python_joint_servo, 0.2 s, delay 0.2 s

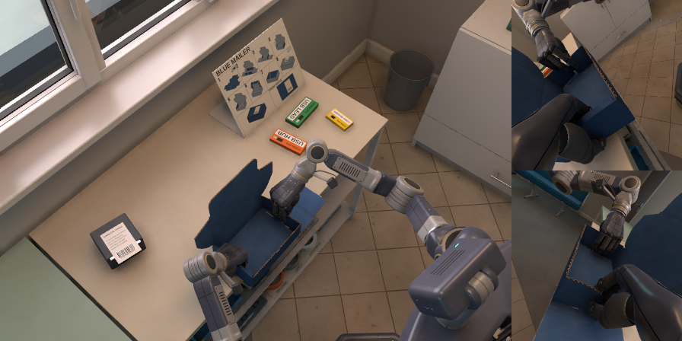R joints 28 69 -56 60 99 -85 -56, 563 -83 39, -8 21 -97, 12 97 20, 0, tips 18 45 122, 27 55 126, 6 46 122, -10 43 56, -22 42 51. L joints 35 69 -59 68 91 -90 -59, 547 144 19, 0 -1 -100, -6 100 -1, 5, tips 15 -37 123, 21 -56 125, 4 -57 123, -12 -58 121, -28 -57 109. Torso joints 356. Base. Camera 85 558 1458, 38 -41 -83, -72 -69 1
right.servo_j([0.487, 1.212, -0.974, 1.054, 1.721, -1.490, -0.973])
right.gripper.move(0.000)
right.move_thumb(0.018, 0.045, 0.122)
right.move_index(0.027, 0.055, 0.126)
right.move_middle(0.006, 0.046, 0.122)
right.move_ring(-0.010, 0.043, 0.056)
right.move_little(-0.022, 0.042, 0.051)
left.servo_j([0.607, 1.212, -1.031, 1.189, 1.588, -1.567, -1.026])
left.gripper.move(0.005)
left.move_thumb(0.015, -0.037, 0.123)
left.move_index(0.021, -0.056, 0.125)
left.move_middle(0.004, -0.057, 0.123)
left.move_ring(-0.012, -0.058, 0.121)
left.move_little(-0.028, -0.057, 0.109)
torso.move(0.356)
base.move(0.000, 0.000, 0.000)

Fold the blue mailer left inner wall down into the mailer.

right.servo_j([0.504, 1.200, -0.985, 1.081, 1.726, -1.479, -0.960])
right.move_thumb(0.014, 0.056, 0.117)
right.move_index(0.021, 0.041, 0.120)
right.move_middle(0.006, 0.048, 0.124)
right.move_ring(-0.010, 0.044, 0.056)
left.servo_j([0.609, 1.208, -1.033, 1.187, 1.589, -1.573, -1.041])
left.gripper.move(0.000)
left.move_thumb(0.015, -0.049, 0.119)
left.move_index(0.021, -0.048, 0.121)
left.move_middle(0.004, -0.053, 0.122)
left.move_ring(-0.012, -0.057, 0.121)
left.move_little(-0.027, -0.057, 0.108)
